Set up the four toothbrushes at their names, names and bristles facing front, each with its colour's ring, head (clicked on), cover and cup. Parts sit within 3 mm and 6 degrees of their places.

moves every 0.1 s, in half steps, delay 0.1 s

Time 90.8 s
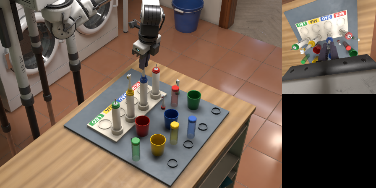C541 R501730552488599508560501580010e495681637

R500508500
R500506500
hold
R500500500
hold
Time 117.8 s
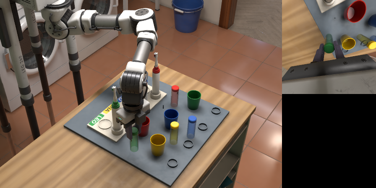C541 R492754491500600499573501568029e502700581

R480400537501508501500
R480398537501508501500
R478400538500508500500
R475400538500508500500
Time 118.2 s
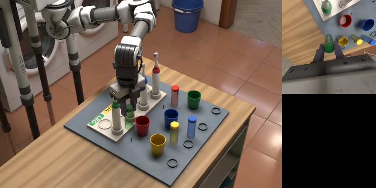C541 R488733498499600499577501564029e502690587

R477400540500508500500e489460523
R478400538501508501500
R477402540501508501500
R474402542500508500500
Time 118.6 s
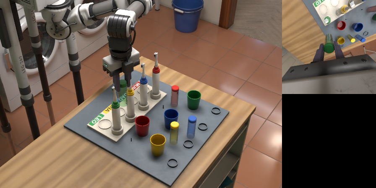C541 R483713506499600499580501559029e499681592

R473414545501506499500
R475432544501504499500
R478466536501504501500
R483506529
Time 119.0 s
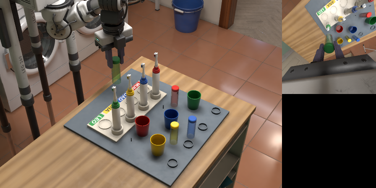C541 R478697515500600499583501556029e496673597

R489536521
R494550511500502500500
R498542504
hold
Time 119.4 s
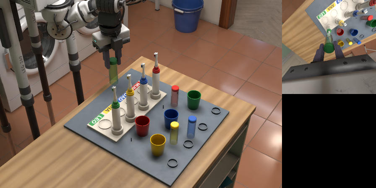C541 R476704519500600499584501555029e498675602

R500506500
hold
hold
R501524499
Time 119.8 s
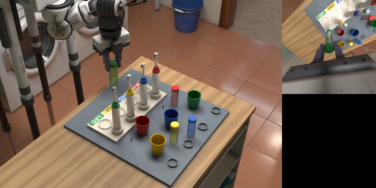C541 R476706519500600499584501555029e498676602

R501550499
R503572500
R501576501
R500572500e517538504
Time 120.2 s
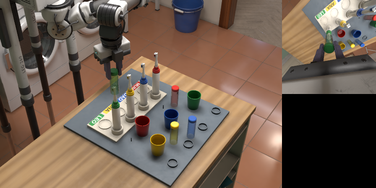C541 R476716519500600499584501555029e500679603

R500564500
R500548500
R499532501
R500516500
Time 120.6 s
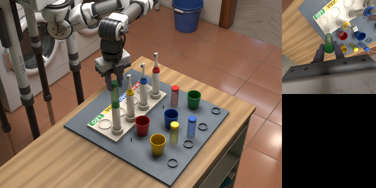C541 R476727519499600499584501554029e503686604

hold
hold
hold
R500502500500500500514
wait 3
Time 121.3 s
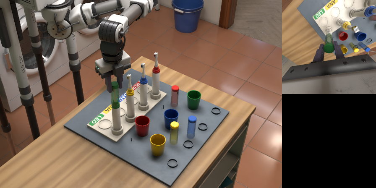C541 R476729519500600499584501555029e503687604

hold
hold
R500488500
R500468500
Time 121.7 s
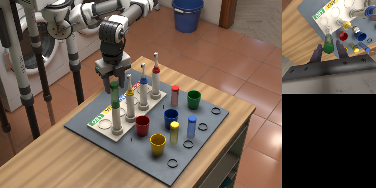C541 R476729519500600499584501555044e503687604

R504448499
R516436499
R538444498
R567468497
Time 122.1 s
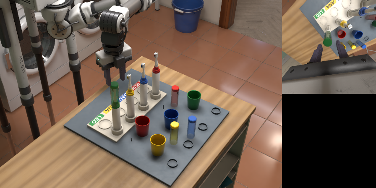C541 R478718519500600499584501555044e502683604

R587498495
R599524494
R601542493
R599552494
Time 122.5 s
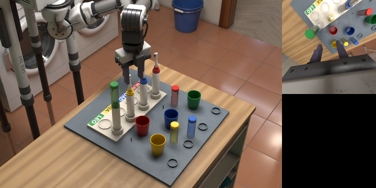C541 R495719518499600499584501555044e502684605

R597558494
R595562495
R592564495
R591564494
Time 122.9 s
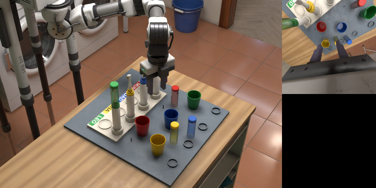C541 R515730516499600499584501555044e504691605

R591566494
R591566494
R587568495
R581570495
